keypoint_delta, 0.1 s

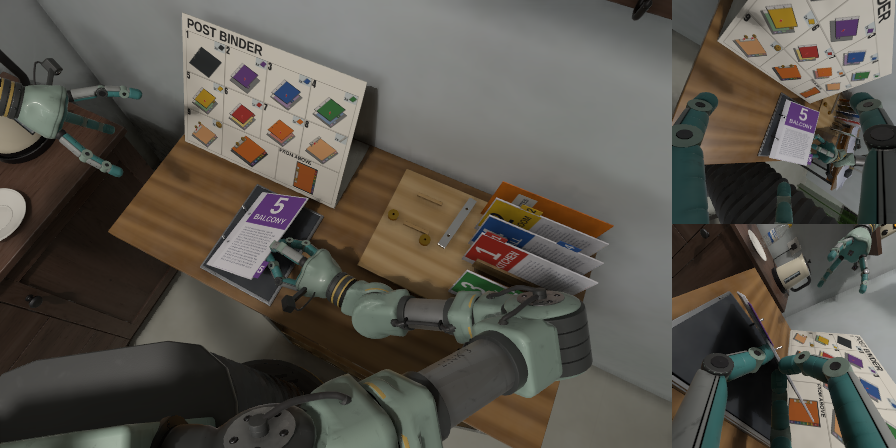R -141 762 279, -81 18 56, 40 -53 75, 13, tips 0 -21 147, 2 1 138, -19 4 146. L -423 632 466, 70 71 12, 57 -65 50, 142, tips 0 82 147, 71 -41 147, -71 -41 147. Base. Camera 866, -2 92 40, 100 3 0

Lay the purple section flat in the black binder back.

R500524499495474502502467505t500504499i487493489m504502499 L500499499
